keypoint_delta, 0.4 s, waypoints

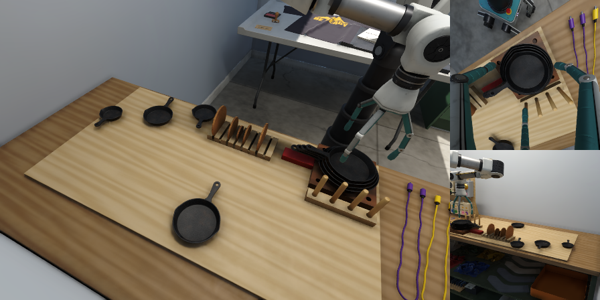R 411 448 448, 0 100 0, 10 0 -99, 148, tips 0 -80 200, 70 40 200, -70 40 200. Base. Camera 596, 4 73 68, 100 -6 0

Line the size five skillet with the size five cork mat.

R417498538503500465496500533t500519500i484491500m516491500 B500500500
